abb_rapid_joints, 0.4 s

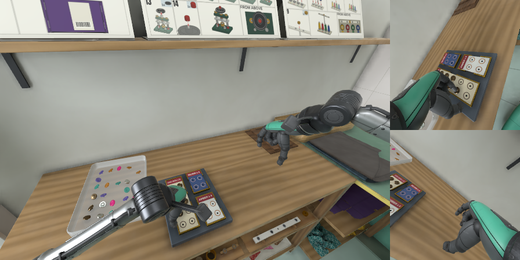R joints 52 76 -36 119 72 -69 23, 491 -288 201, 0 -1 -100, 97 26 0, 49, tips 15 3 125, 15 91 125, 6 43 74, -10 40 66, -22 39 60. L joints 40 29 -57 124 24 -92 46, 395 11 52, -11 4 -99, -93 34 12, 18, tips 15 -23 124, 15 -69 126, 7 -43 74, -9 -40 66, -22 -39 59. Torso joints 248. Base. Head -6 26. Camera 145 -10 521, 83 -9 -54, -10 -99 1
T_ROB_R: MoveAbsJ [52.3,76.2,-36.4,119.0,71.7,-69.3,23.4], vmax, fine, tool0;
T_ROB_R: g_MoveTo 49.3;
T_ROB_R: Set_thumb [15.3,2.9,124.6];
T_ROB_R: Set_index [14.9,90.8,125.1];
T_ROB_R: Set_middle [6.3,43.4,73.9];
T_ROB_R: Set_ring [-9.8,40.0,66.1];
T_ROB_R: Set_little [-21.6,38.7,59.8];
T_ROB_L: MoveAbsJ [40.1,29.2,-56.8,124.3,24.3,-91.9,46.4], vmax, fine, tool0;
T_ROB_L: g_MoveTo 18.2;
T_ROB_L: Set_thumb [14.8,-23.3,124.4];
T_ROB_L: Set_index [15.1,-69.4,125.6];
T_ROB_L: Set_middle [6.6,-43.5,73.9];
T_ROB_L: Set_ring [-9.4,-40.1,65.7];
T_ROB_L: Set_little [-21.6,-39.1,59.4];
Set_torso [248.4];
Set_base [0.0,0.0,0.0];
Set_head [-6.0,26.1];

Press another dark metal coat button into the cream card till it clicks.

T_ROB_R: MoveAbsJ [52.3,76.1,-36.4,118.9,71.7,-69.4,23.3], vmax, fine, tool0;
T_ROB_R: g_MoveTo 49.6;
T_ROB_R: Set_thumb [15.3,2.7,124.6];
T_ROB_R: Set_index [14.9,91.2,125.0];
T_ROB_R: Set_middle [6.3,43.5,73.3];
T_ROB_R: Set_ring [-9.8,40.4,65.5];
T_ROB_R: Set_little [-21.2,39.2,59.5];
T_ROB_L: MoveAbsJ [39.5,29.2,-57.3,123.5,23.7,-90.8,46.2], vmax, fine, tool0;
T_ROB_L: g_MoveTo 17.5;
T_ROB_L: Set_thumb [14.8,-24.1,124.3];
T_ROB_L: Set_index [15.0,-70.5,125.2];
T_ROB_L: Set_middle [6.6,-43.6,74.1];
T_ROB_L: Set_ring [-9.4,-40.1,65.1];
T_ROB_L: Set_little [-21.3,-39.1,58.8];
Set_base [0.0,0.1,0.0];
